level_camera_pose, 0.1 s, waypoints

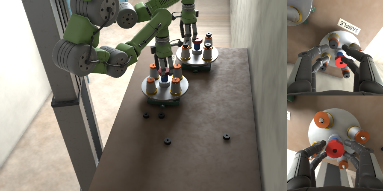R 23 816 1185, 0 100 0, 27 0 -96, 45, tips 18 -31 147, 18 31 147, -18 30 147, -18 -30 147. L 155 781 1409, 0 100 0, -20 0 98, 33, tips 19 24 146, 18 -25 146, -18 -25 147, -18 24 146. Base. Camera 960, -5 63 78, 100 8 0
R506704546500600500527500404045t500500500i500500500m500500500r500500500 L539695602500600500480500598033t500500500i500500500m500500500r500500500 B500500500

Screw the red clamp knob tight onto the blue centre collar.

R506704546500600500574500433045 L539695602500600500479500598033i500499500 B500500501
